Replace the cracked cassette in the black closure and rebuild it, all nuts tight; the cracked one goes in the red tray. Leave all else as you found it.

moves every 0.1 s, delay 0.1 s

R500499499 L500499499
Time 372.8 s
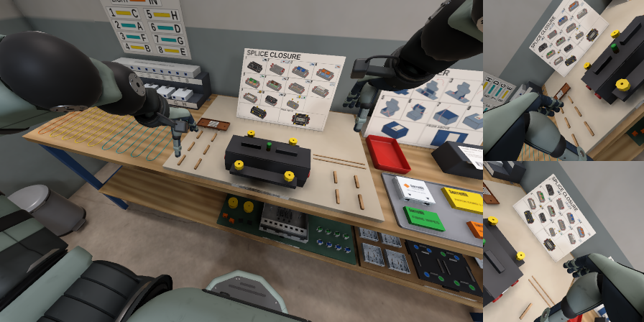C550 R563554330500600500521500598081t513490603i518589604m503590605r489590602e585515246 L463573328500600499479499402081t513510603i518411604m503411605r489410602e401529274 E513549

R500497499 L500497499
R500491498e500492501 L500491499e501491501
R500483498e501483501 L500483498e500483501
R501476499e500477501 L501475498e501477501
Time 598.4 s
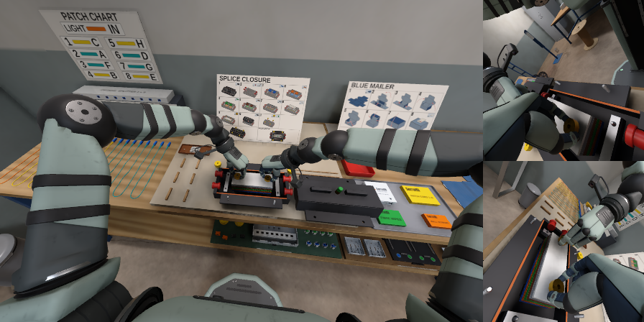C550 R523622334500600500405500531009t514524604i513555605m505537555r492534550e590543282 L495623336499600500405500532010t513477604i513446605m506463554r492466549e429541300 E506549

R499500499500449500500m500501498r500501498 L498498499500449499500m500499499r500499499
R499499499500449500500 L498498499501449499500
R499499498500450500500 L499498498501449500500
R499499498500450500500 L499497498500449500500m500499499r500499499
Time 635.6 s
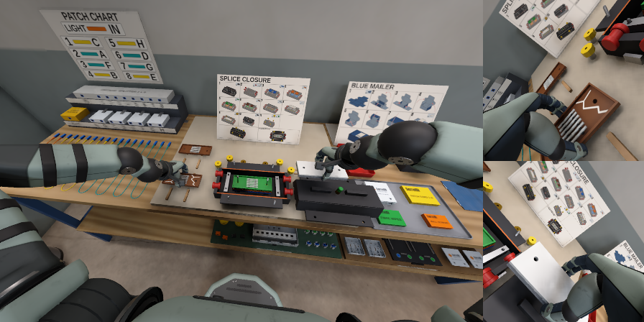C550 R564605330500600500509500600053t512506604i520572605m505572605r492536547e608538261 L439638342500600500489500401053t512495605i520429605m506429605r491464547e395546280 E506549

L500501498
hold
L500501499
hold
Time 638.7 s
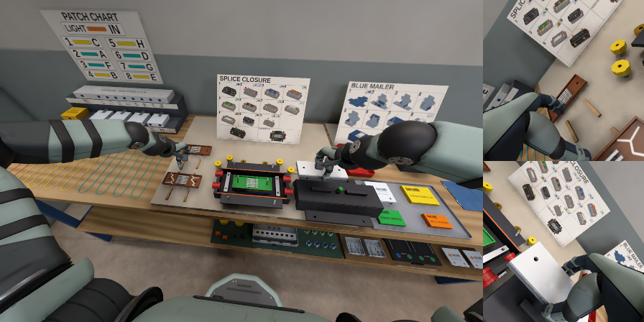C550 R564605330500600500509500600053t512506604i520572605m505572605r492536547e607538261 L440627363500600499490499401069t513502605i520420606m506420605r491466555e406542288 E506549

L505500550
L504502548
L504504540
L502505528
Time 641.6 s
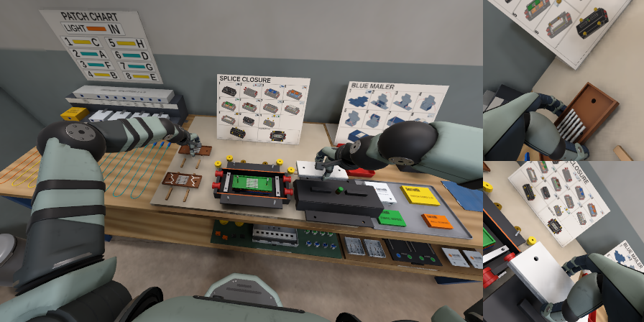C550 R564605330500600500509500600053t513506604i520572605m505572605r492536547e608538260 L443639385500600500490500400057t513497605i520427605m506428605r491466555e420555303 E506549

Li500504500
Li500504500m500499500
Lt500496500i500501500m500503500
Lt500489500i500502500m500506499r500500498
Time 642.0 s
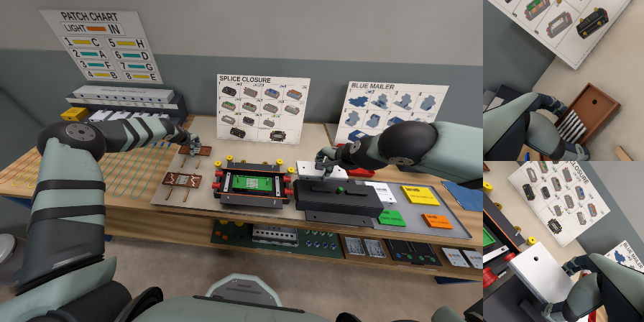C550 R564605330500600500509500600053t513506604i520572605m505572605r492536547e608538260 L443639385500600500490500400057t513499605i520431606m505429605r491466555e420555303 E506549

Lt501484500i499505500m500508499
Li499506500r500500497
Lt500486499i499508499m500508498
Lr500500498
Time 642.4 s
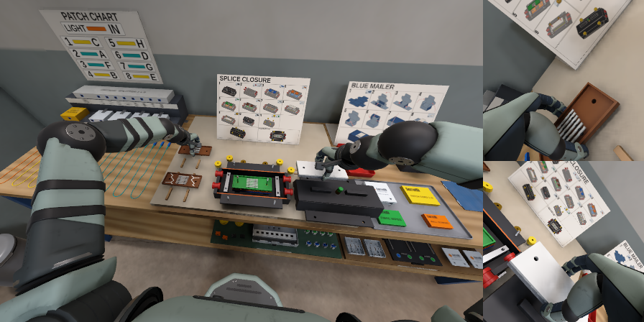C550 R564605330500600500509500600053t513506604i520572605m505572605r492536547e608538260 L443639385500600500490500400054t513496605i520430606m505430605r491466553e420555303 E506549

Lr500500498
Lm500507499r500500498
hold
Lt501485500r500499498
hold
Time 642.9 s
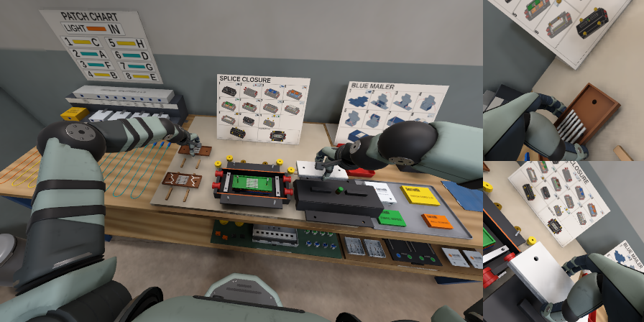C550 R564605330500600500509500600053t513506604i520572605m505572605r492536547e608538260 L443639385500600500490500400053t512497604i520431605m505431605r491466550e420555303 E506549

hold
L499498498r500499498
L499496498
L500494499
L501488499
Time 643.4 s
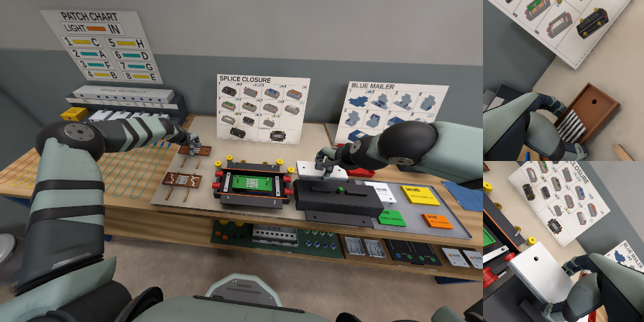C550 R564605330500600500509500600053t513506604i520572605m505572605r492536547e608538260 L443639385500600500490500400053t513497604i520431605m505431605r491465547e420554303 E506549

Rt499515499m501493500 L502480497
L505468494
L509458491
L519460485
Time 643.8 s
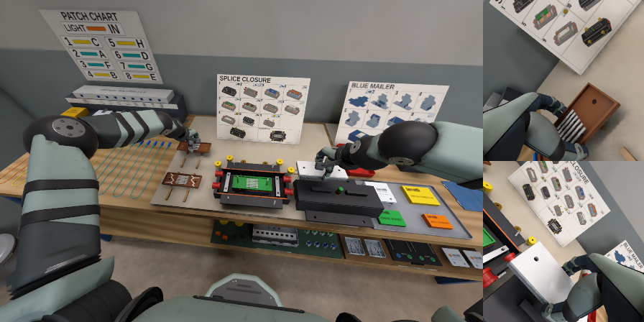C550 R564605330500600499509501600053t512506604i520572605m506572606r492536547e608538260 L444631384500600500490500400053t513497604i520431605m505431605r491464547e419550301 E506549

L528470478
Rt502515499m499493499 L536483471
L541493467
L544499465499499500500e514490499
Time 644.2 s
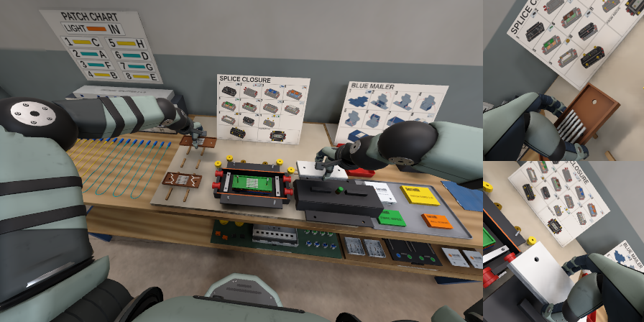C550 R564605330500600500509500600053t511506604i520572605m506572606r492536547e607538261 L457618375500600500490500400053t513497604i520431605m505431605r491464547e423538296 E506549

L544500464
L544500464
L544499464
L545499464500500499500
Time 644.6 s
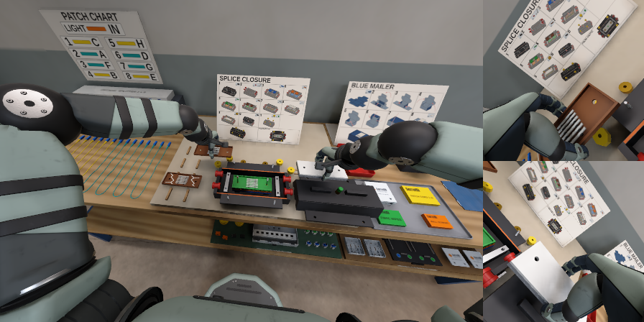C550 R564605330500600499509501600053t512506604i520572605m506572606r492536547e607538260 L473618362500600500491500400053t513497604i520431605m505431605r491464547e428534296 E506549

L544500464
L544500464
L544499465
Rt502516499i499492500 L542500466
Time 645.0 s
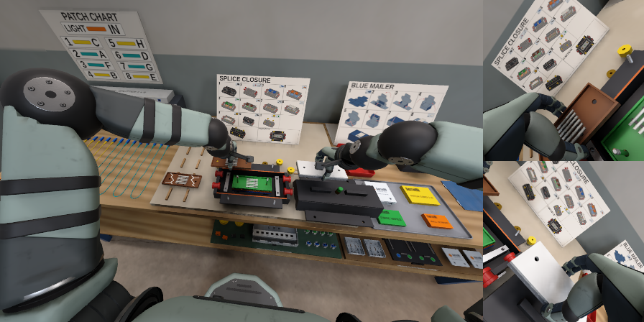C550 R564605330500600500509500600053t512506604i520572605m506572606r492536547e607538261 L491618348500600500492500400053t513497604i520431605m505431605r491464547e441530295 E506549

L539502468e536500498
L527504477
L513505487
L503503495
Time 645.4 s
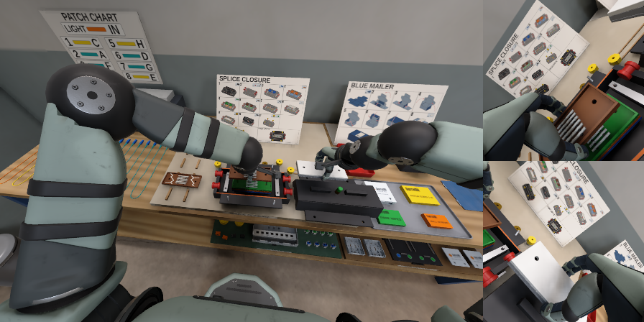C550 R563605330500600500509500600053t513507604i519572605m505572606r492536547e607538261 L508619336500600500492500400053t513497604i520431605m505431605r491464547e456529294 E506549

L500501498
hold
hold
L499499500
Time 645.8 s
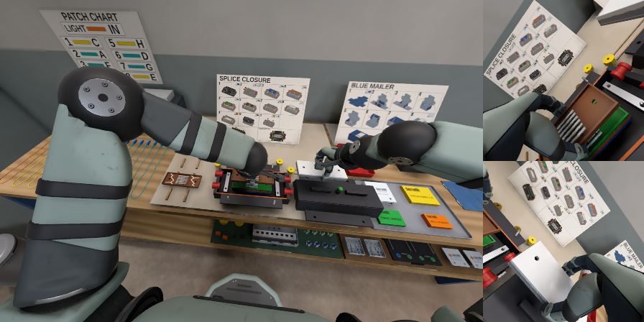C550 R563605330500600499509500600053t513507604i519572605m505572606r492536547e607538261 L509620335500600500492500400053t513497604i520431605m505431605r491464547e457530294 E506549

L499499501
L499499501
L499499501
hold
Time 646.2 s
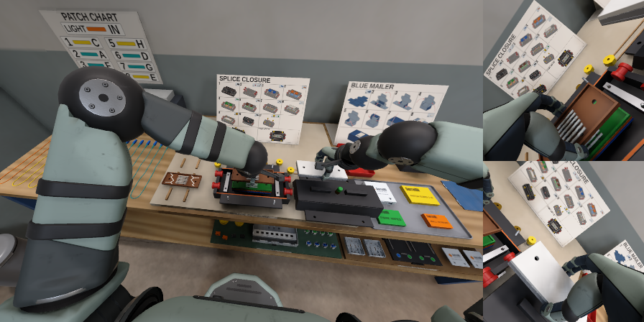C550 R563605330500600500509500600053t513507604i519572605m505572606r492536547e607538261 L509620336500600500492500400053t513497604i520431605m505431605r491464547e457530294 E506549

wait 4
L498499499
hold
L498499499
hold
hold
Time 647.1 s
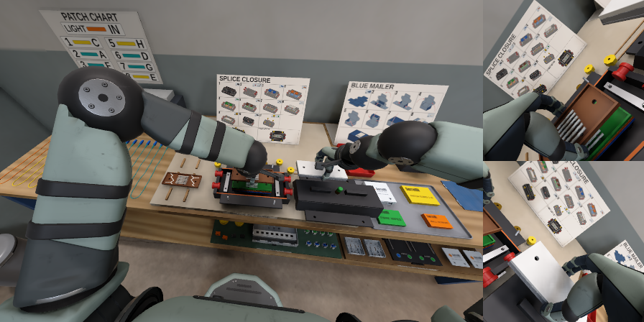C550 R563605330500600500509500600053t513507604i519572605m505572606r492536547e607538261 L508620336500600500492500400053t513497604i520431605m505431605r491464547e457530294 E506549

L499500499
L499501500
L499503500
L499504500
L499504499
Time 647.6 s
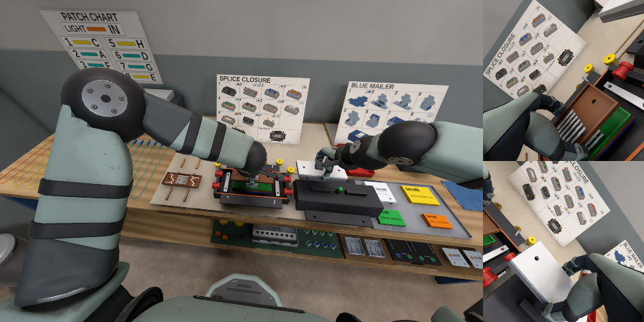C550 R563605330500600500509500600053t513507604i519572605m505572606r492536547e607538261 L508621336500600500492500400053t513497604i520431605m505431605r491464547e457530295 E506549

L499503498
L500502498
L500500498
L499500498
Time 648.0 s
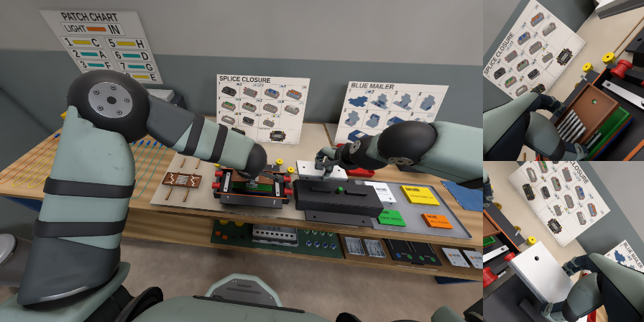C550 R563605330500600500509500600053t513507604i519572605m505572606r492536547e607538261 L509622336500600500492500400053t513497604i520431605m505431605r491464547e458531295 E506549

L498500498
hold
L498500499
L498500500
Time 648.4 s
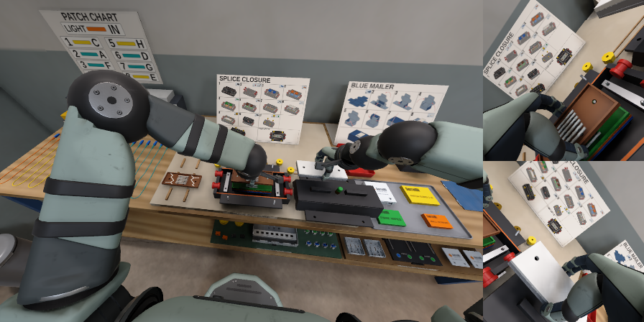C550 R563605330500600500509500600053t513507604i519572605m505572606r492536547e607538261 L508623336500600500492500400053t513497604i520431605m505431605r491464547e458531295 E506549

hold
Lt500485500i501506500r500499500
L500500500
Rt500515499m500492498
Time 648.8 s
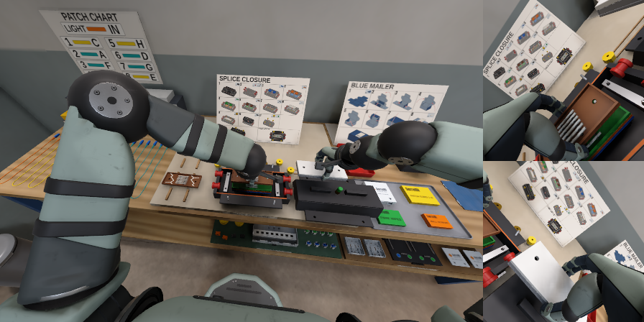C550 R563605330500600500509500600053t513507604i519572605m505572606r492536547e607538261 L508623336500600500492500400053t513497605i521431605m505431605r491464547e458531295 E506549

L500500499
L500500498
L499501498
L498502498
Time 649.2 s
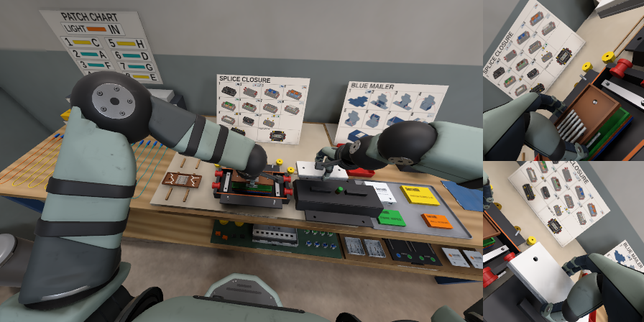C550 R563605330500600500509500600053t513506604i519572605m506572605r492536547e607538261 L509623336500600500492500400053t513497605i521431605m505431605r491464547e458531296 E506549

L498503499
L499504499
L499505499
L499505499
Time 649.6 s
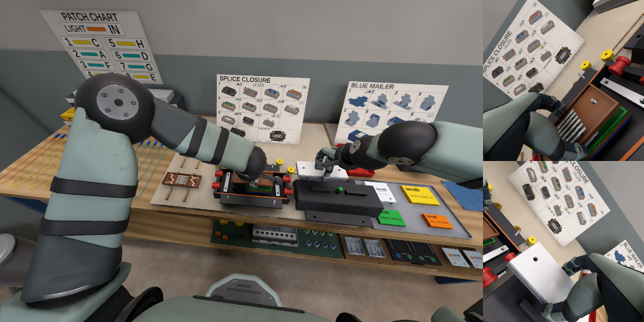C550 R563605330500600500509500600053t513506604i519572605m506572605r492536547e607538261 L508625336500600500492500400053t513497605i521431606m505431605r491464547e459532296 E506549

L499505499
L499505499
L499505499
L499505499
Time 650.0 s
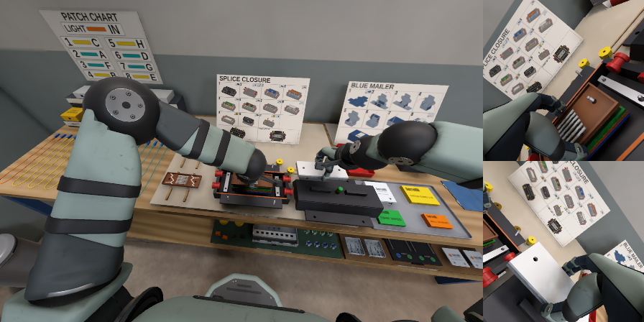C550 R563605330500600500509500600053t513506604i519572605m506572605r492536547e607538261 L508628336500600500492500400053t513497605i521431606m505431605r491464547e459534297 E506549

L499505499
L499505499t502485500i499507499m499507499
L499505499
L499505499
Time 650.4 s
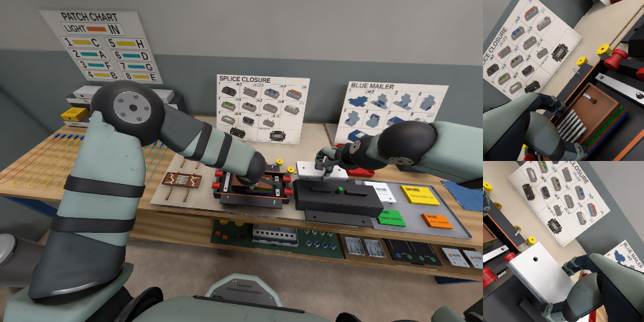C550 R563605330500600500509500600053t513506604i519572605m506572605r492536547e607538261 L508630336500600500492500400053t513497605i521431605m505431605r491464547e460535298 E506549

L499504499
L499503499
L498502499
L499499499
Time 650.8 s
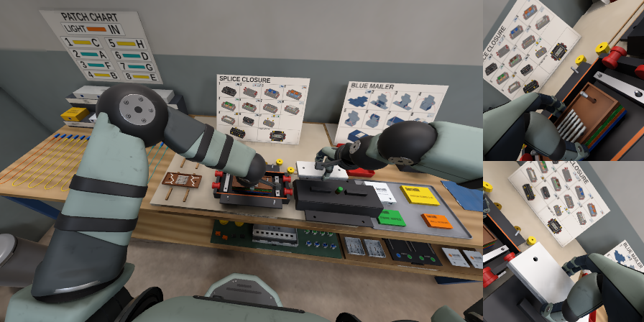C550 R563605330500600500509500600053t513506604i519572605m506572605r492536547e607538261 L508631336500600500492500400053t514497605i521431605m505431605r491464547e461536299 E506549

hold
Lt500485499
hold
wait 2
Lt499488500i499505500m500505499
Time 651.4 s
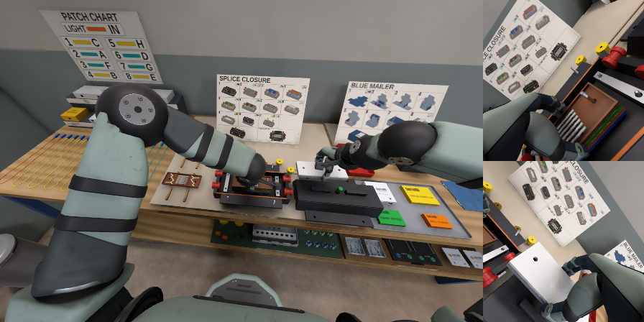C550 R563605330500600500509500600053t513506604i519572605m506572605r492536547e607538261 L508631336500600500492500400054t513497604i520431605m505431605r491464547e461536298 E506549

L498500499t500496500i500502500m500502500
Lt500501500i501500500m500499500
Li500499500
Li500499500m500499500
Lt500501500i500499500m500499500
Lt500502500i500497500m500497500
Lt500506500i500492500m500492500r500501502
Lt500505500i499492500m500492500r500501504
Lt499502500r500501504
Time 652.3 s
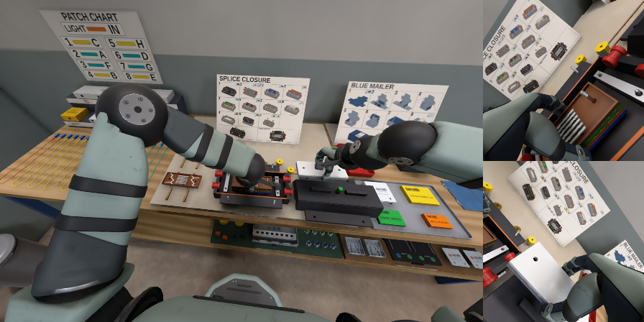C550 R563605330500600500509500600053t513506604i519572605m506572605r492536547e607538261 L508632336500600500492500400069t513504604i520422605m505423605r491464549e461536298 E506549

Lt499498500m501497500r500501505
Li500499500r500501504
Lt500498500r500501504
L499499499
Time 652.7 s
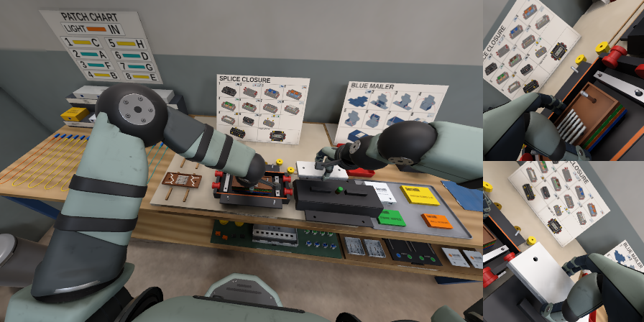C550 R563605330500600500509500600053t513506604i519572605m506572605r492536547e607538261 L508631336500600500492500400069t513502604i520420605m505420605r491466554e461536298 E506549

L499498499
L499495499
L499490499
L499483499
L498477499
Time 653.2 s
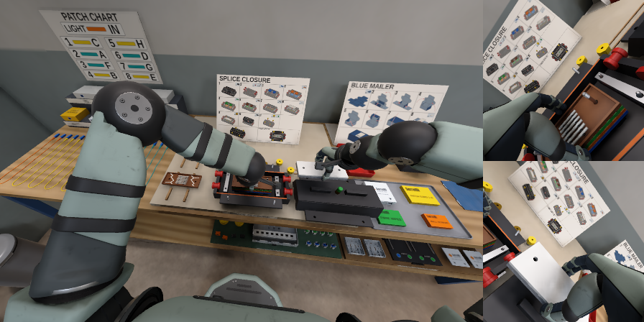C550 R563605330500600500509500600053t513506604i519572605m506572605r492536547e607538261 L508629336500600500492500400069t513501604i520420605m506420605r491466555e460534297 E506549

L491474500
L481474500
R494500500 L466478502
R487501500 L454482504
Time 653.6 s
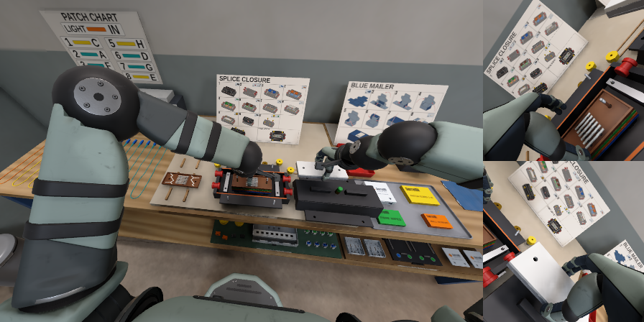C550 R563605330500600500509500600053t513506604i519572605m506572605r492536547e607538261 L505620336500600500492500400069t513501604i520420605m506420605r491466555e454529294 E506549

R473503502 L446484505
R459506504 L444485505e443498488
R449508505 L443485504500501500500e442502485
R445509505 L443486504e444505481
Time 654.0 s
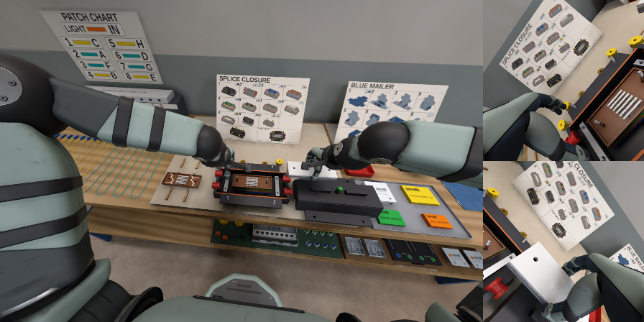C550 R551607331500600499509501600053t512506604i519572605m506572605r492536547e595533271 L482612338500600500491500400069t513501604i520420605m506420605r491466555e426525287 E506549

R443509505 L445486504e448507478
R444510504 L447487504500500501500e453510477
R445510505 L458489503e464510481
R446511505 L471492501
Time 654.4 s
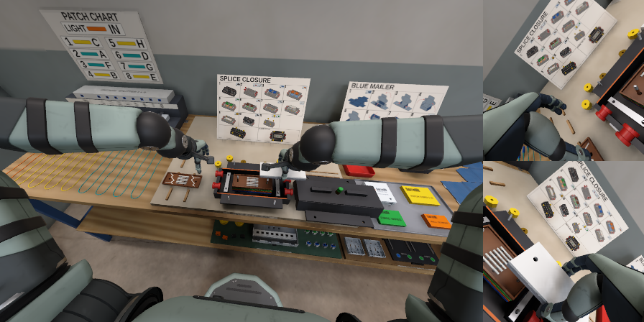C550 R528612333500600499509501600053t512506604i519572605m506572605r492536547e574532283 L460607340500600500490500400069t513501604i520420605m506420605r491466555e407529277 E506549

R455514504 L486495500
R466515502
R481513501 L501499499
R493509500i501492500m499493499 L502499499
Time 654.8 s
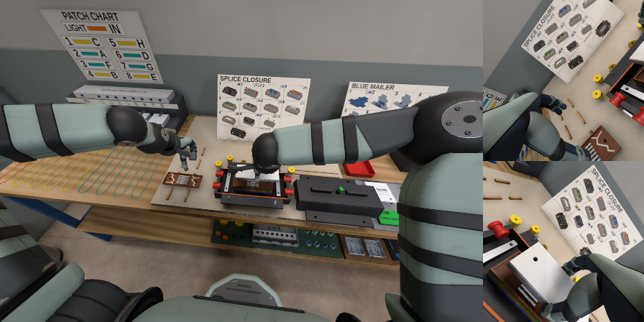C550 R512617335501600499509501600053t512506604i519572605m506572605r492536547e561534288 L455606340500600500490500400069t513501604i520420605m506420605r491466555e405530275 E506549

R499504499501500500500
hold
hold
hold
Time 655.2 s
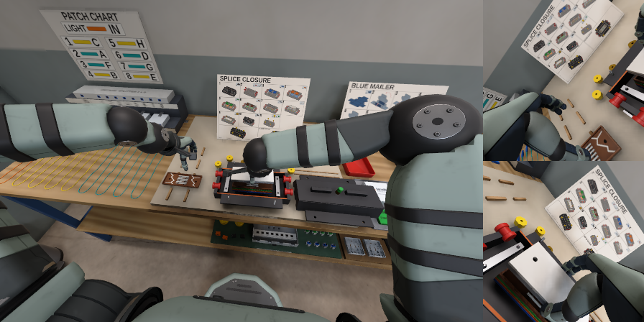C550 R509620335500600500509500600053t512506604i521572605m505572605r492536547e557535289 L454606340500600500490500400069t513501604i520420605m506420605r491466555e404530275 E506549

hold
hold
R503499499 L503499499
hold
hold
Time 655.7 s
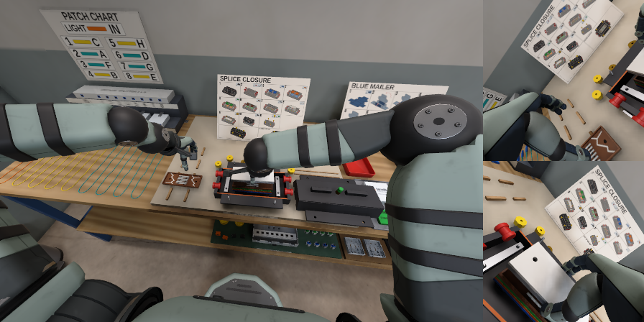C550 R510620335500600500509500600053t512506604i521572605m505572605r492536547e558535289 L455606340500600500490500400069t513501604i520420605m506420605r491466555e405530276 E506549

hold
R501499499
hold
R501500499
R502502499
R502503499
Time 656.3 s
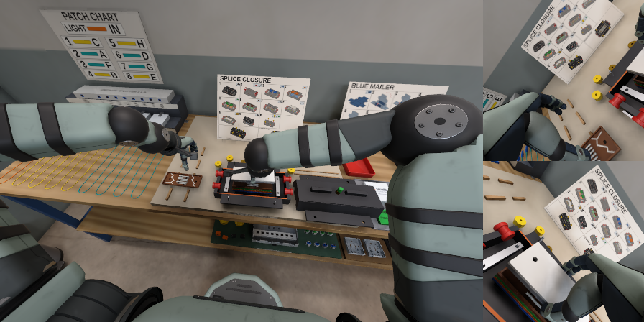C550 R510620335500600500509500600053t512506604i521572605m505572605r492536547e558535289 L455606340500600500490500400069t513501604i520420605m506420605r491466555e405530276 E506549

R502503499500501500500
R501502498
hold
R501500497t502516499i498492499m500493499
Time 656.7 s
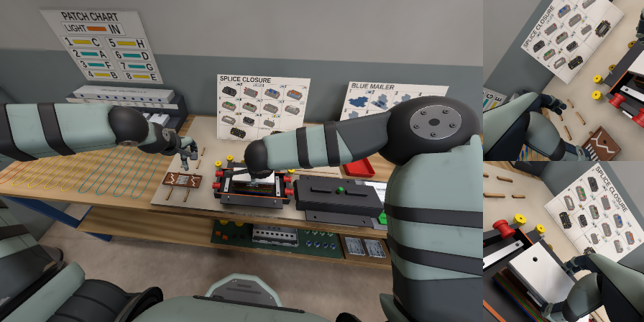C550 R510621335501600500509500600053t512506604i521572605m505572605r492536547e558536290 L455606340500600500490500400069t513501604i520420605m506420605r491466555e405530276 E506549

hold
R500500498
hold
R500500499
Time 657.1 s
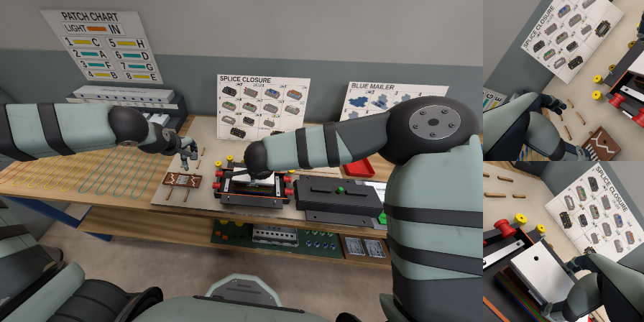C550 R510622335500600500509500600053t513506604i519572605m505572605r492536547e557536290 L455606340500600500490500400069t513501604i520420605m506420605r491466555e405530276 E506549

R500500500
R501500500
hold
R502499500t500516499
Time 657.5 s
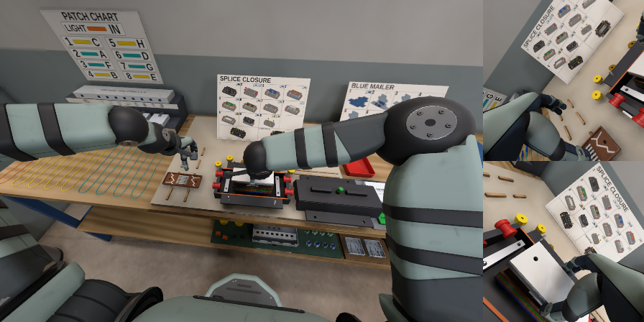C550 R510622335501600500509500600053t513506604i519572605m505572605r492536547e557536290 L455606340500600500490500400069t513501604i520420605m506420605r491466555e405530276 E506549

R502500499
hold
hold
R501501498
